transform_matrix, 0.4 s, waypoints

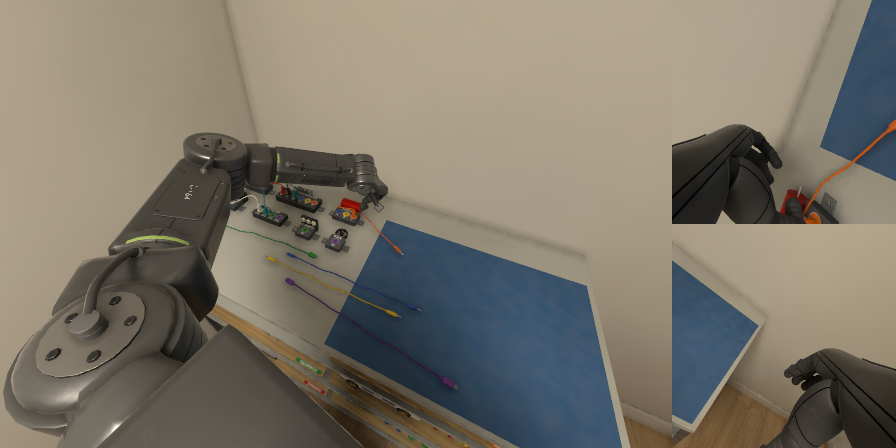R 344 -419 310, 0 0 -100, 100 1 0, 81, tips 13 -10 103, 18 89 104, 3 90 105, -11 90 102, -24 88 86. L 633 301 122, 5 27 -96, -98 22 1, 21, tips 14 -16 91, 14 -63 91, 5 -37 62, -9 -34 55, -18 -32 50. Base. Head 37 46. Camera 118 48 622, 56 42 -72, 60 -80 0
right matrix: -0.008 1.000 0.004 0.344 1.000 0.008 0.001 -0.419 0.001 0.004 -1.000 0.310; gripper: 0.081; thumb: 0.013 -0.010 0.103; index: 0.018 0.089 0.104; middle: 0.003 0.090 0.105; ring: -0.011 0.090 0.102; little: -0.024 0.088 0.086
left matrix: -0.213 -0.976 0.053 0.633 -0.937 0.220 0.271 0.301 -0.276 0.008 -0.961 0.122; gripper: 0.021; thumb: 0.014 -0.016 0.091; index: 0.014 -0.063 0.091; middle: 0.005 -0.037 0.062; ring: -0.009 -0.034 0.055; little: -0.018 -0.032 0.050
base: 0.000 0.000 0.000
head: 0.638 0.799

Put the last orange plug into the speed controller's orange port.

right matrix: -0.008 1.000 0.005 0.343 1.000 0.008 0.000 -0.419 0.000 0.005 -1.000 0.310
left matrix: -0.260 -0.963 -0.063 0.615 -0.941 0.268 -0.205 0.232 0.214 0.006 -0.977 0.103; index: 0.015 -0.062 0.092; middle: 0.006 -0.037 0.062; little: -0.017 -0.033 0.050
